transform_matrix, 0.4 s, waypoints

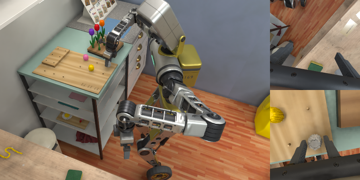R 344 -284 44, 15 -8 -98, -46 -89 0, 44. L 291 431 234, 0 0 -100, 0 100 0, 110. Base. Camera 342 889 1056, -11 -67 -74, -99 11 5
right matrix: 0.876 -0.459 0.152 0.344 -0.451 -0.889 -0.082 -0.284 0.173 0.003 -0.985 0.044; gripper: 0.044
left matrix: -1.000 -0.001 0.001 0.291 -0.001 1.000 0.001 0.431 -0.001 0.001 -1.000 0.234; gripper: 0.110
base: 0.000 0.000 0.000

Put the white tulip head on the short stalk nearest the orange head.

right matrix: 0.875 -0.458 0.154 0.345 -0.451 -0.889 -0.082 -0.284 0.175 0.002 -0.985 0.030
